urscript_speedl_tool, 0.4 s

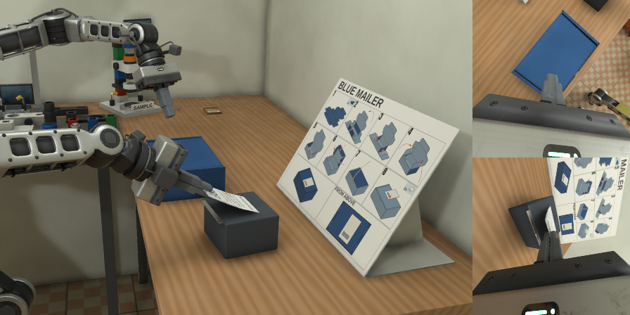R -51 403 909, 80 50 33, 47 -87 19, 0. L -161 370 1305, 35 86 -36, -72 0 -69, 0. Base. Camera 527, 1 35 94, 100 -2 0

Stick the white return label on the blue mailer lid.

speedl(in_tool([0.001, 0.150, -0.073, 0.00, 0.00, 0.00]), a=5) # right
rq_move(255) # right
speedl(in_tool([0.000, 0.000, 0.000, 0.00, 0.00, 0.00]), a=5) # left
rq_move(255) # left
set_base([0.000, 0.000, 0.000])
